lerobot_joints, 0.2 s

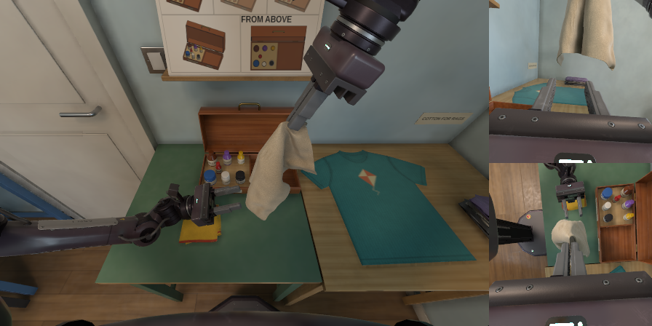R joints 149 42 -106 109 -74 56 79, 390 -85 1250, 0 37 -93, 100 0 0, 2. L joints 63 56 -116 105 41 46 68, 402 23 987, 7 -96 26, -100 -7 0, 44. Torso joints 721. Base. Head 0 48. Camera 133 1 1431, 67 0 -75, 0 -100 0
{"right_j1.pos": 148.8, "right_j2.pos": 42.3, "right_j3.pos": -105.6, "right_j4.pos": 108.8, "right_j5.pos": -73.8, "right_j6.pos": 56.2, "right_j7.pos": 78.6, "right_grip.pos": 2, "left_j1.pos": 62.6, "left_j2.pos": 55.7, "left_j3.pos": -115.9, "left_j4.pos": 105.1, "left_j5.pos": 40.7, "left_j6.pos": 45.5, "left_j7.pos": 68.0, "left_grip.pos": 40, "t1.pos": 721.5, "forward.pos": 0.0, "left.pos": 0.0, "turn_left.pos": 0.0, "pan.pos": 0.0, "tilt.pos": 48.0}

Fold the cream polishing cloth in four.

{"right_j1.pos": 150.9, "right_j2.pos": 41.6, "right_j3.pos": -107.5, "right_j4.pos": 108.0, "right_j5.pos": -73.0, "right_j6.pos": 57.8, "right_j7.pos": 78.4, "right_grip.pos": 1, "left_j1.pos": 56.1, "left_j2.pos": 48.3, "left_j3.pos": -109.8, "left_j4.pos": 98.1, "left_j5.pos": 47.3, "left_j6.pos": 48.3, "left_j7.pos": 73.1, "left_grip.pos": 40, "t1.pos": 723.2, "forward.pos": 0.0, "left.pos": -0.1, "turn_left.pos": 0.0, "pan.pos": 0.0, "tilt.pos": 48.0}
